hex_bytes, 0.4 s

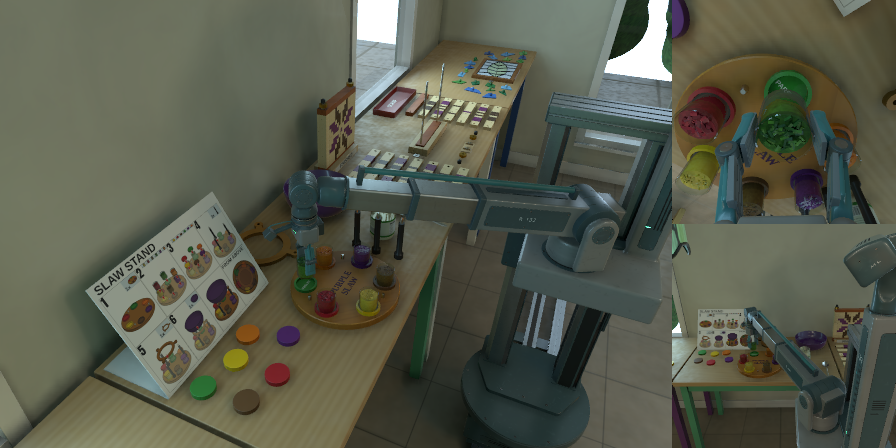R -76 868 1050, 0 100 0, -39 0 92, 49. Base. Camera 971, 0 58 82, 100 0 0

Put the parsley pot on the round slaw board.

80880581C800800800871800800800
